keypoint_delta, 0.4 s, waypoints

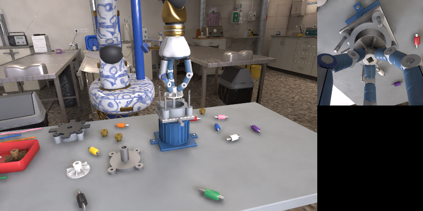R 42 171 599, -2 100 0, 74 1 68, 17, tips 0 -17 146, 14 8 146, -14 8 146. Base. Camera 1160, -1 36 93, 100 3 0

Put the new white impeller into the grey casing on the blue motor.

R500510500511500510488500490t500507497i491494495m508496496 B500500500
